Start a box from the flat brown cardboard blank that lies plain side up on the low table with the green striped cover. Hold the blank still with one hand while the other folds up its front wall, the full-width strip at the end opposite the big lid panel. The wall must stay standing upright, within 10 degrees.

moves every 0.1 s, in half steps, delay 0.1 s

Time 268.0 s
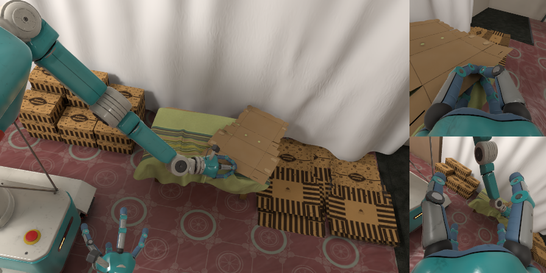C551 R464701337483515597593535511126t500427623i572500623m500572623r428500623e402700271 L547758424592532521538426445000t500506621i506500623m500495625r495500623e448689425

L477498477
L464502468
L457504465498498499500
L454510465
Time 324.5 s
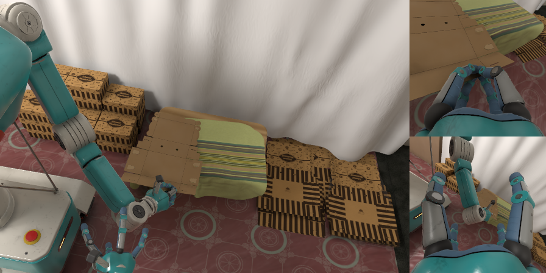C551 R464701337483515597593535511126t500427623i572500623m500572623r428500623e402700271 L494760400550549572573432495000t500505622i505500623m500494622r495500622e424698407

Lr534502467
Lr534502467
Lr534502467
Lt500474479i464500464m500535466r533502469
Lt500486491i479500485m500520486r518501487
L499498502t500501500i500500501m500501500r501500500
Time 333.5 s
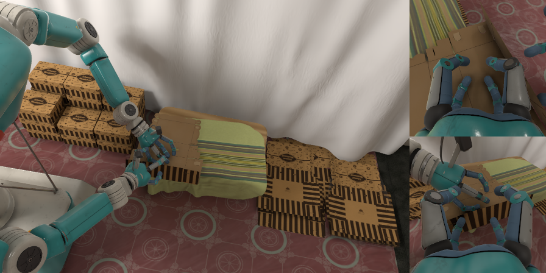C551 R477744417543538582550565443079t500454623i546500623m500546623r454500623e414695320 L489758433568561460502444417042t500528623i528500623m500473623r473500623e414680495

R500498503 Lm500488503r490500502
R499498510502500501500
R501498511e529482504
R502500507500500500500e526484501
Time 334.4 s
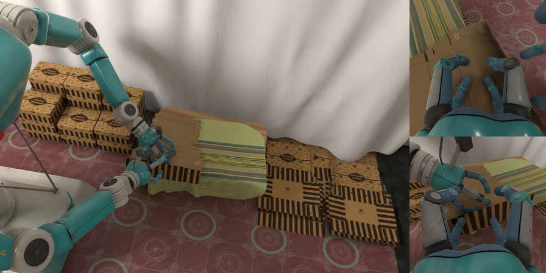C551 R477744419543538582550566444079t500454623i546500623m500546623r454500623e418692320 L489758433568561461502444417042t500528623i528500623m500473623r473500623e414680495

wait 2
R499498502
R496494499e487510497
R495492488e470524489
R497496470e462528480
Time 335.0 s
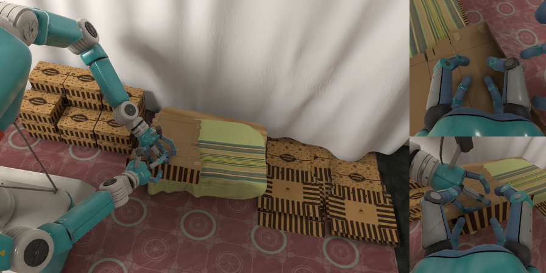C551 R477744419543538582550566444079t500454623i546500623m500546623r454500623e417693320 L489758433568561461502444417042t500528623i528500623m500473623r473500623e414680495

R498498463e468526472
R495498463e478522467
R493502465e484518467 Lm500486502
R492498466e482516469
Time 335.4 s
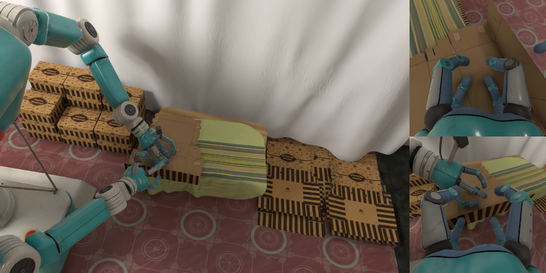C551 R476744412543538582550566443079t500454623i546500623m500546623r453500623e410699315 L489758433568561461502444417042t500528623i528500623m500473623r472500623e414680495

R495494469e483514471
R497494479e489508482
Re497502492
hold
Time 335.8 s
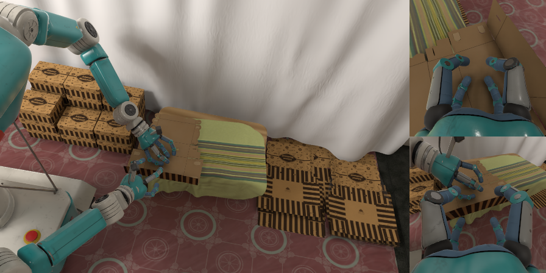C551 R475744405543538582550566443079t500454623i546500623m500546623r453500623e407701309 L489758432568561460502444417042t500528623i528500623m500473623r472500623e414680495

hold
Lr488500501
Lm500485503
R499498502
R499498504
Lr489500502
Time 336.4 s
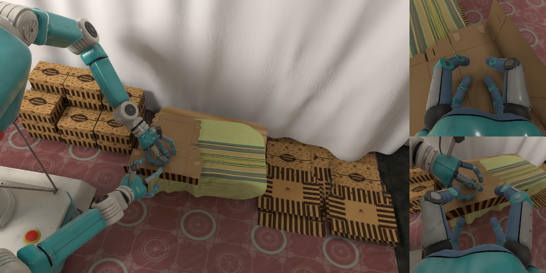C551 R475743405543538582550566443079t500454623i546500623m500546623r453500623e407701309 L489758433568561461502444417043t500528623i528500623m500472623r472500623e414680495

hold
R500498500
Lr490500503
R497496497t500493500i508500500m500508500r493500500 L496502505t500508500i508500500m500476501r481500502
R495492493497500500500t500484500i516500500m500516500r485500500 L499486507t500516500i516500500m500465498r470500499
R492486488496500502500t500477500i523500500m500523500r477500500 L509472511500494500500t500523500i524500500m500455494r459500496
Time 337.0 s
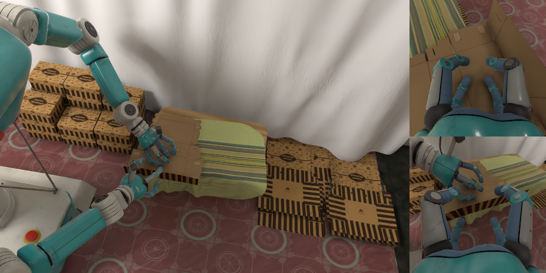C551 R475743406543538582550566444081t500453623i547500623m500547623r452500623e407702309 L489758433568561461502444417046t500530623i529500623m500470624r470500623e414680495

R489482485496502502500t500481501i521500500m500521500r479500500 L528468517501482498500t500518500m500459492r463500494
R489480482495502503500t500489500 L544470525500472497500m500469491r474500493
R489478479495502503500t500495500 L556474533500466497500m500484494
R489476477495502503500 L563478537500462497500m500506502r509500502
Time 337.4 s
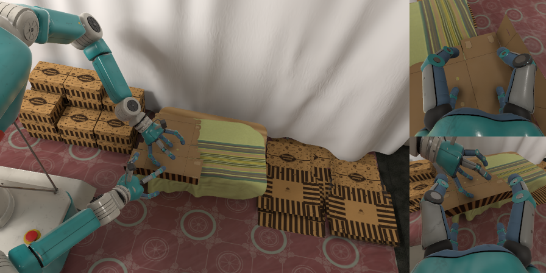C551 R473740402543541580548565441126t500429624i572500623m500572623r428500623e400704309 L495752436573561469511444418111t500552623i551500623m500427619r430500620e417676497

R486478477493502505500 L565484541500462497500m500520506r518500505
R487476478495502503500 L565490541500462497500m500523507r519500505
R487476478495502503500 L565494541500462497500m500517504r513500503
R487478478493502502500 L565498541501462496500
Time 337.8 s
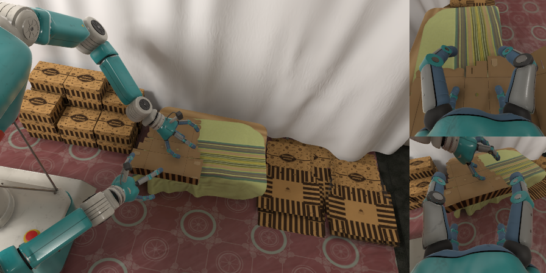C551 R471736397543546577545563437126t500427623i573500623m500573623r427500623e393706307 L509749446580559491533444424102t500553623i553500623m500438621r440500622e422679493

R487478478495502503500 L565500541501462496500
R487478478495502503500 L563500537501464496500e524532452
R487480481495502503500 L559500536500468497500e516536448
R490482484495502503500 L547502531500472497500
